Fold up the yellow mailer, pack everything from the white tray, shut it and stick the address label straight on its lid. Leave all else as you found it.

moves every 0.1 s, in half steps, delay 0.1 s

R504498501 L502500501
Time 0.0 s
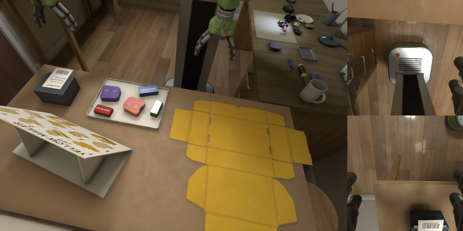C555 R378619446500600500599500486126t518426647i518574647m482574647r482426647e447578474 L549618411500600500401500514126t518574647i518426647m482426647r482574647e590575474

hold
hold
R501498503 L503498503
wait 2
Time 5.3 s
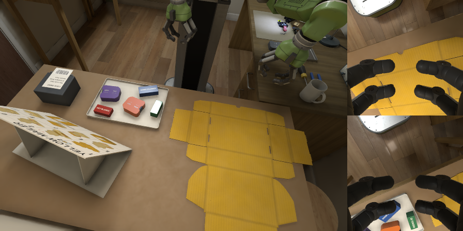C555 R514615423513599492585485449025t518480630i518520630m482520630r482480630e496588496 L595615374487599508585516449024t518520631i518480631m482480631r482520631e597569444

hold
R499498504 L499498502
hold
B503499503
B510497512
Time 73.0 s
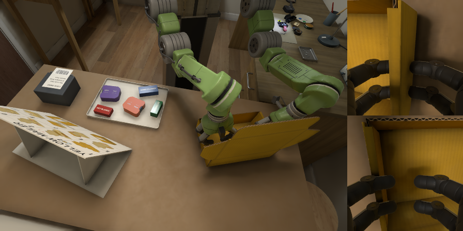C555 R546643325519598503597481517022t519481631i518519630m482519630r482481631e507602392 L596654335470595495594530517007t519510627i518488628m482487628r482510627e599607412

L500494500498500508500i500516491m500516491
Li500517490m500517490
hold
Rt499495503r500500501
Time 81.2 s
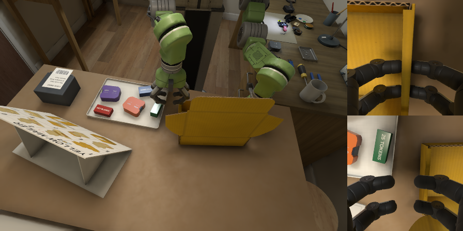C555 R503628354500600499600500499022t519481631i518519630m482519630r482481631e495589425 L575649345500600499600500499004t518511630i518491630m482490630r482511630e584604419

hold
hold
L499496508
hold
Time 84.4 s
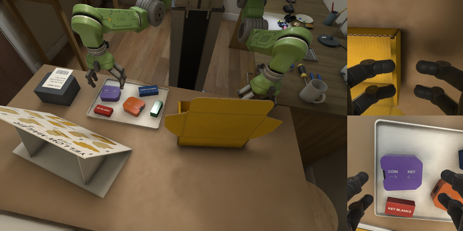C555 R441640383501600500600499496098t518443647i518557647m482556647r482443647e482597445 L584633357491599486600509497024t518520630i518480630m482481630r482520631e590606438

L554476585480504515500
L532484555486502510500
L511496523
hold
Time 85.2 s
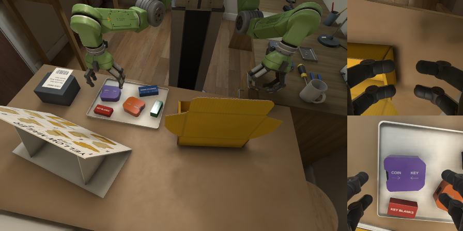C555 R440640383500600500600500496099t518443647i518557647m482557647r482443647e482597445 L592629371482595475598517494024t518520630i518480630m482481630r482520631e591607453

R501496503
hold
hold
R501500503 L501500503
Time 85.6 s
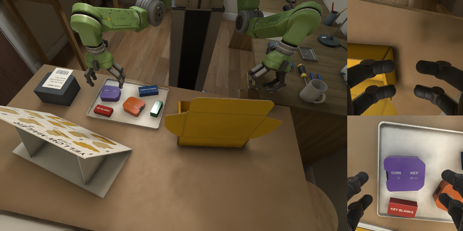C555 R441639383500600500600500496099t518443647i518557647m482557647r482443647e482597445 L592628371482595475598517494024t518520630i518480630m482481630r482520631e591607453

hold
R502518501498504499500t500503500i500497500m500497500r500503500
R501552498498510499500t500508501i500489501m500490501r500510501
R499572497500510500500t500502500i500496500m500497500r500503500
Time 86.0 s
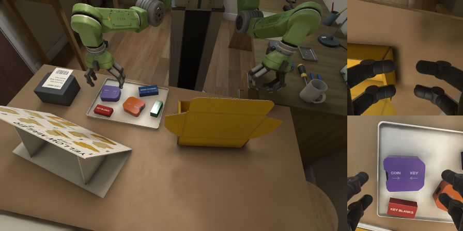C555 R441642383500600500600500494096t518444647i518556646m482556647r482444647e482600445 L592629371482595475598517494024t518520630i518480630m482481630r482520631e591607453

R501568498500506500500t500499500i500501500m500501500r500499500
R500546500
R501522503
hold
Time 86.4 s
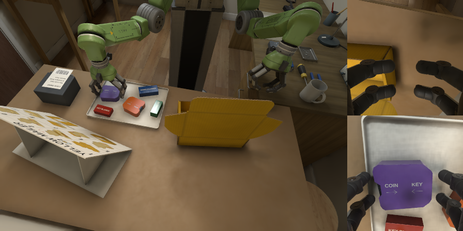C555 R440654382500600500600500491093t518445647i518554647m482554647r482446647e482606446 L592629371482595475598517494024t518520630i518480630m482481630r482520631e591607453

hold
Rt500505500i500495500m500496500r500505500
Rr500505500
Rt500505500m500496500
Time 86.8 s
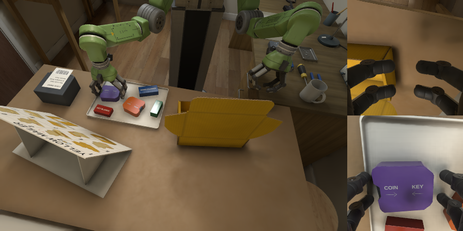C555 R441654382500600500600500491089t518448647i518553647m482553647r482446646e482606446 L592629371482595475598517494024t518520630i518480630m482481630r482520631e591607453

Ri500495500m500496500r500505500
Ri500495500m500496500r500505500
Rt500503500i500495500m500496500r500505500
Rt500503500i500495500m500495500r500505500
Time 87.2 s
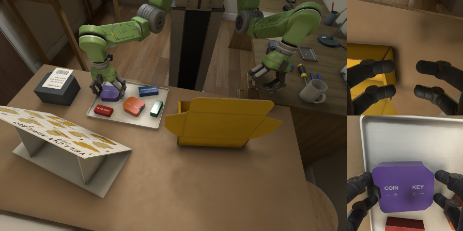C555 R441654383500600500600500491081t518450647i518547647m482548647r482452647e482606446 L592629371482595475598517494024t518520630i518480630m482481630r482520631e591607453

Rt500504500i500495500r500505500
Rt500504500i500495500m500495500r500505500
Rt500501500i500497500m500497500r500504500
Rt500507500i500488499m500489499r500512499
Rt500513500i500480498m500480498r500520498
R499478502t500515499i500478497m500478497r500523497
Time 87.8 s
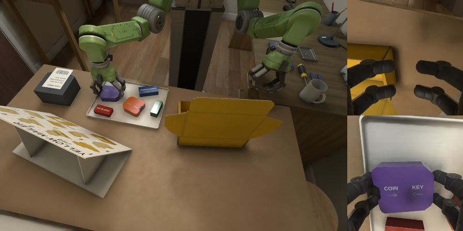C555 R441655383500600500600500491074t518453647i518543647m482544647r482456646e482606446 L592629371482595475598517494024t518520630i518480630m482481630r482520631e591607453

R499440502
R500430500
R502458501
hold
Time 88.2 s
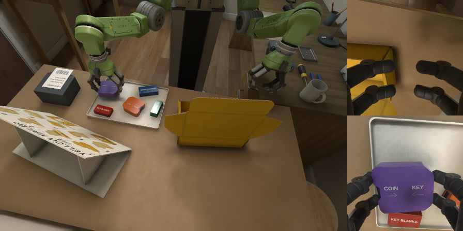C555 R441645382500600499600500491073t518454647i518543647m482544647r482456646e482601445 L592629371482595475598517494024t518520630i518480630m482481630r482520631e591607453

hold
hold
hold
R542488487
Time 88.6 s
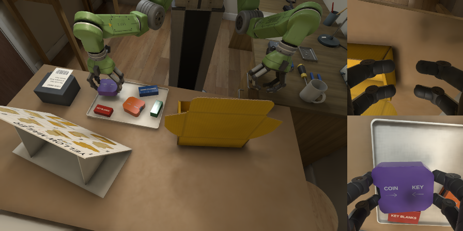C555 R441645382500600500600500491073t518454647i518543647m482544647r482456646e482601445 L592629371482595475598517494024t518520630i518480630m482481630r482520631e591607453

R585478471500498500500
R607474464
R607474464500498500500
R607474464
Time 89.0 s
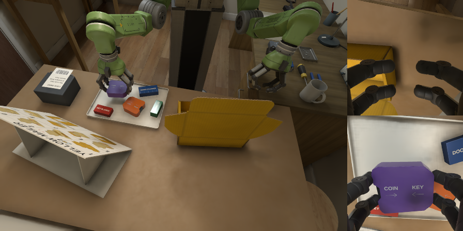C555 R457641377500600500600500492073t518454647i518543647m482544647r482456646e486600445 L592629371482595475598516494024t518520630i518480630m482481630r482520631e591607453

R607474464499498497500
R605476463499498497500
R605474463
R607476464501496498500
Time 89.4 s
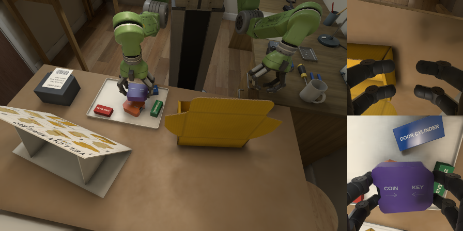C555 R478636369500600500600500493073t518454647i518543647m482544647r482456646e489598440 L592629371482595475598516494024t518520630i518480630m482481630r482520631e591607453

R609480464
R611486465
R610492467498498499500
R609496469
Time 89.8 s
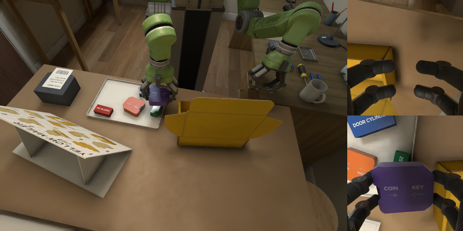C555 R501633361500600501600501494073t518454647i518543647m482544647r482456646e494597432 L592629371482595475598516494024t518520630i518480630m482481630r482520631e591607453

R609496470499498497500
R609498470499498497500
R609498469
R611498469499498497500
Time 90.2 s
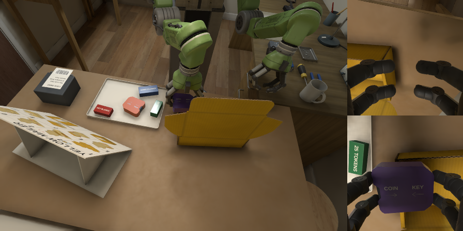C555 R523633354499600500600501496073t518454647i518543647m482544647r482456646e503597422 L592629371483595475598516494024t518520630i518480630m482481630r482520631e591607453

R609496469
R607498470
R600506470498498499500
R581526476
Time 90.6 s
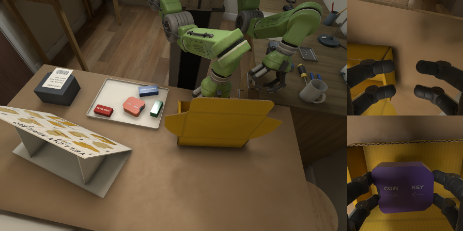C555 R545633348499600501600501497073t518454647i518543647m482544647r482456646e515595412 L592629371483595475598516494024t518520630i518480630m482481630r482520631e591607453

R558550483
R528580490
R508594494
R499578497497500497500
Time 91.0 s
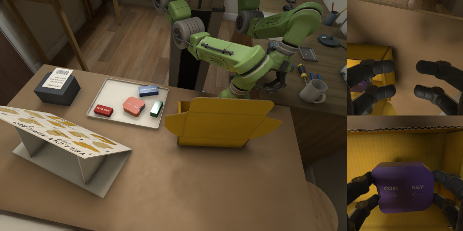C555 R556646344499600501600501498073t518454647i518543647m482544647r482456646e519600409 L593629371482595475598517494024t518520630i518480630m482481630r482520631e591607453

R496546499t500510499i500484498m500484498r500517498
R496518501t500503500i500494500m500495500r500506500
R497506503t500499500i500501500m500501500r500499500
Rt500499500i500501500m500501500r500499500
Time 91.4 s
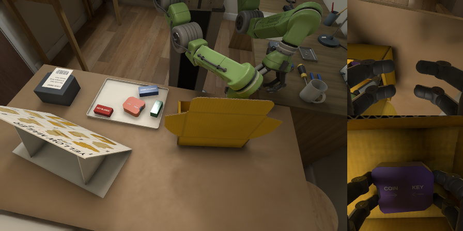C555 R556654344500600500600500498075t518453647i518543647m482545647r482455646e518603411 L592629371482595475598517494024t518520630i518480630m482481630r482520631e591607453

Rt500498500i500502500m500502500r500498500
Rt500498500i500502500m500502500r500498500
Rt500496500i500504500m500504500r500496500
Rt500498500i500505500m500504500r500496500
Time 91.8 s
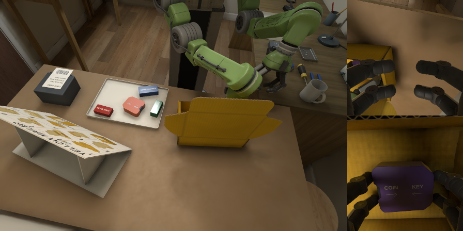C555 R556654344500600500600500498079t518450647i518546647m482547647r482453646e518603411 L593629371482595475598517494024t518520630i518480630m482481630r482520631e591607453

hold
Rt500501500
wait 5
R496498501
hold
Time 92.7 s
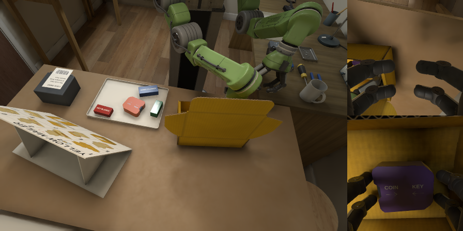C555 R556654344500600500600500498085t518449647i518550647m482550647r482450646e518603411 L593629371482595475598517494024t518520630i518480630m482481630r482520631e591607453

hold
hold
R499456502
R497412501t500498500i500503500m500502500r500497500
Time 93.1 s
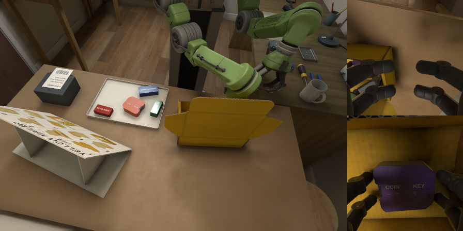C555 R555654344500600500600500498085t518449647i518550647m482550647r482450646e518602410 L592629371482595475598517494024t518520630i518480630m482481630r482520631e591607453

R486398504t500493500i500507500m500507500r500493500
R470416509502502501500i500507500
R443444513502506501500
R419468516502508501500
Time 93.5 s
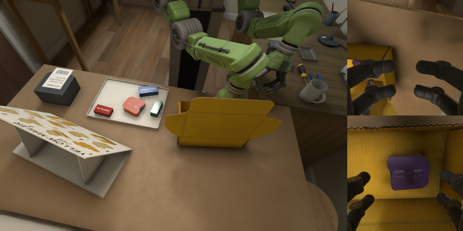C555 R552636344500600499600500497097t518443647i518556647m482556647r482444647e516597410 L593629371482595475598517494024t518520630i518480630m482481630r482520631e591607453

R401488520502510501500
R392494521500510500500
R389498523502510501500
R388498522501510503500
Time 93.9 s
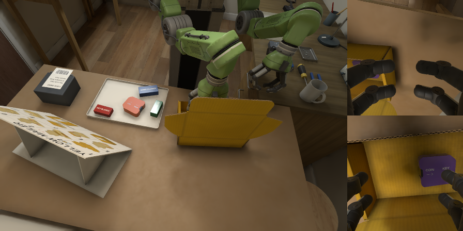C555 R532633348501600499599499490099t518443647i518557647m482557647r482443647e505599417 L592629371482595475598517494024t518520630i518480630m482481630r482520631e591607453

R389498523501510503500
R389500523502510501500
R389500523502510501500
R389500523501512503500
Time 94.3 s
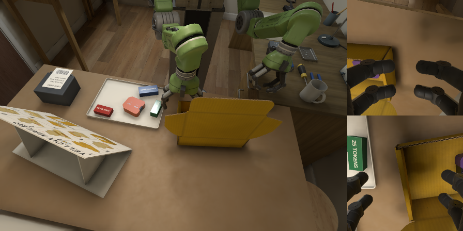C555 R510633352501600499599499483099t518443647i518557647m482557647r482443647e496599424 L592629371482595475598517494024t518520630i518480630m482481630r482520631e591607453

R392504528501514503500
R395512531501516503500
R397520538501520503500
R398524540499522502500
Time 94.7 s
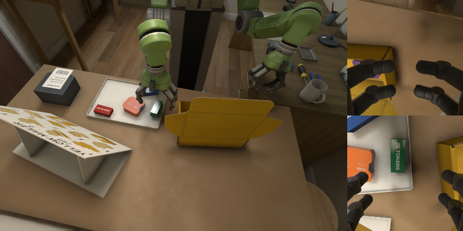C555 R488634358501600499596499473099t518443647i518557647m482557647r482443647e489600431 L592629371482595475598517494024t518520630i518480630m482481630r482520631e591607453

R402528543500524500500
R410528542502522501500
R440518529501514503500
hold
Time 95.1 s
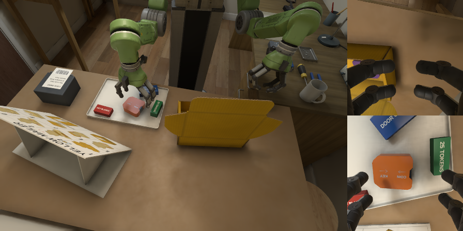C555 R469640366501600500591499458099t518443647i518557647m482557647r482443647e485605436 L592629371482595475598517494024t518520630i518480630m482481630r482520631e591607453

hold
hold
hold
hold
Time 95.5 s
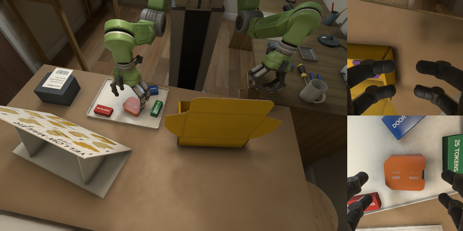C555 R467640366500600500590500457099t518443647i518557647m482557647r482443647e485605436 L592629371482595475598517494024t518520630i518480630m482481630r482520631e591607453

R501498503
hold
R502500501
R502500501
hold
R501504503t500502500i500498500m500498500r500502500
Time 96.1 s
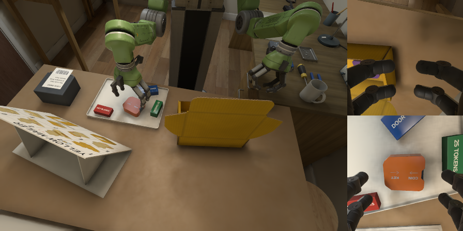C555 R468640366500600500590500457099t518443647i518557647m482557647r482443647e485605436 L592629371482595475598517494024t518520630i518480630m482481630r482520631e591607453

R501532503500502500500t500505501i500495501m500495501r500506501
R502562501500504500500t500502500i500499500m500498500r500502500e503530509
R502572501500504500500t500503500i500496500m500496500r500505500e504526512
R502560501t500506500i500490500m500490500r500510500
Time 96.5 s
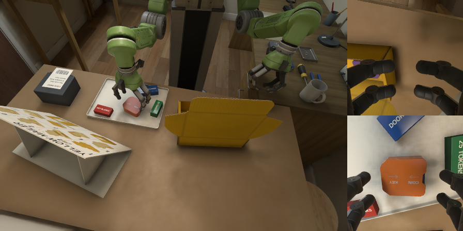C555 R468649366500600500590500456093t518446647i518555647m482554647r482447647e486609438 L592629371482595475598517494024t518520630i518480630m482481630r482520631e591607453

R502534501t500499500i500501500m500502500r500498500
Rm500504500
hold
Rt500502499i500498499m500498499r500503499
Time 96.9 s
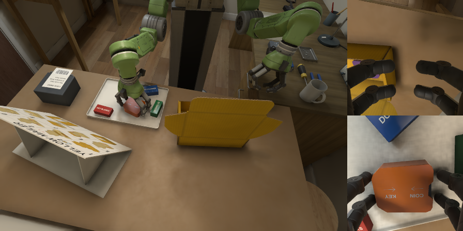C555 R468655366500600500589500455092t518446647i518554647m482553647r482447647e486612438 L592629371482595475598517494024t518520630i518480630m482481630r482520631e591607453

Rt500507500r500504500
R499500502m500496500r500505500
Rt500504500i500495500m500495500r500505500
Rt500501500i500495500m500494500r500505500
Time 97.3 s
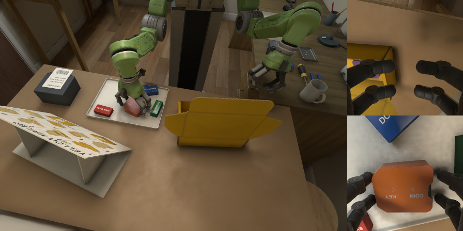C555 R468655366500600500589500455083t518452647i518551646m482550647r482450647e486612438 L592629371482595475598517494024t518520630i518480630m482481630r482520631e591607453

Rt500501500i500495500r500505500
Rt500502500i500495500m500495500r500505500
Rt500503500i500495500m500499500r500501500
Rt500503500i500495500
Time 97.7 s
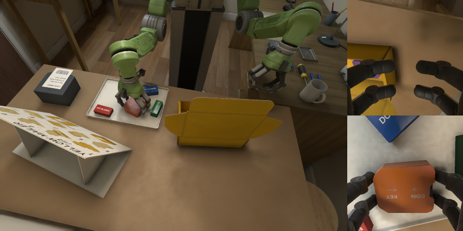C555 R468655366500600500589500455074t518454647i518543646m482545646r482455647e486612438 L592629371482595475598517494024t518520630i518480630m482481630r482520631e591607453

Rt500501500m500496500r500504500
Rt500507499i500488499m500487499r500513499
Rt500513499i500480498m500479498r500522498
R499492502t500514499i500479497m500477497r500523497
R499460502i500479497r500523497
R499430502
R501440503
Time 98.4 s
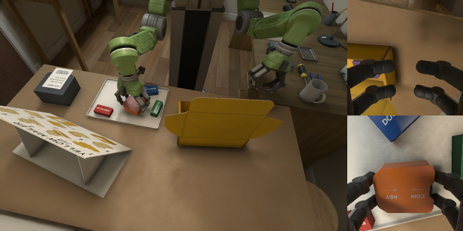C555 R468648366500600499590500455072t518455646i518542646m482544646r482455646e486608438 L592629371482595475598517494024t518520630i518480630m482481630r482520631e591607453

R501474503
hold
hold
hold
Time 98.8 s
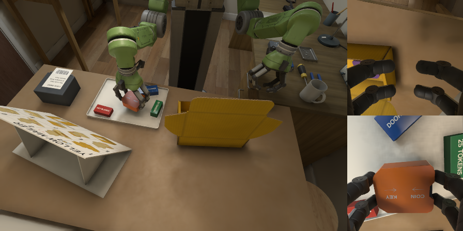C555 R468645366500600500589500455072t518455646i518542646m482544646r482455646e486607437 L592629371482595475598517494024t518520630i518480630m482481630r482520631e591607453

hold
R536480487500524500500e508478490 Le500502500
R575462470500548500500
R595452462500560500500
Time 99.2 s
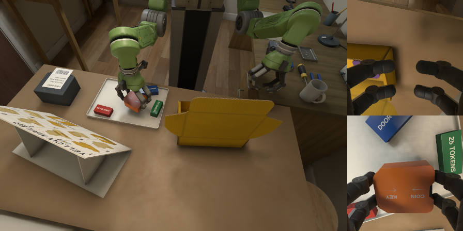C555 R475642363500600500581500442072t518455646i518542646m482544646r482455646e487603435 L592628371483595474598516494024t518520630i518480630m482481630r482520631e591607453

R595458462500560500500
R596462464498558499500
R599470467499554497500
R602480472499548497500
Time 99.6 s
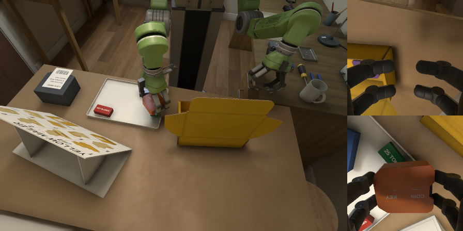C555 R495634355499600500551500414072t518455646i518542646m482544646r482455646e492600427 L592629371482595475598517494024t518520630i518480630m482481630r482520631e591608453

R604490473499544497500
R605496476498542499500
R607498476499542497500
R604500477499540497500
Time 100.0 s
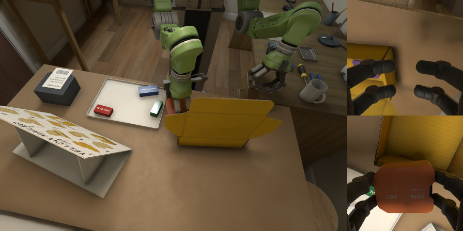C555 R517633349499600500522500402072t518455646i518542646m482544646r482455646e500599419 L592629371483595475598516494024t518520630i518480630m482481630r482520631e591608453

R596508477499538497500
R575528483498530499500
R552552488499520497500
R526580492499510497500
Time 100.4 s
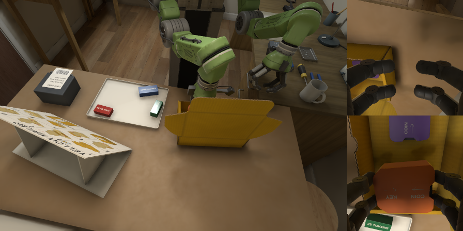C555 R533639345499600501500501400072t518455646i518542646m482544646r482455646e508603413 L593629371482595475598517494024t518520630i518480630m482481630r482520631e591608453

R506594496
R498576499
R496546501t500510500i500485499m500484499r500517499
R497518503t500503500i500495500m500494500r500506500
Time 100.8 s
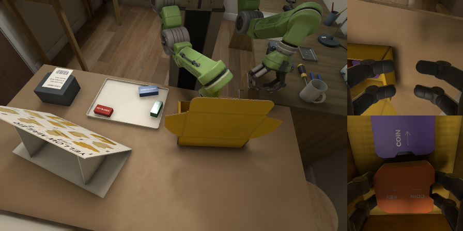C555 R535654344500600501498501400072t518455647i518542646m482544646r482455647e508610414 L592629371482595475598517494024t518520630i518480630m482481630r482520631e591608453

R497506503t500499500i500501500m500501500r500499500
Rt500499500i500501500m500501500r500499500
Rt500498500i500502500m500502500r500498500
Rt500498500i500502500m500502500r500498500
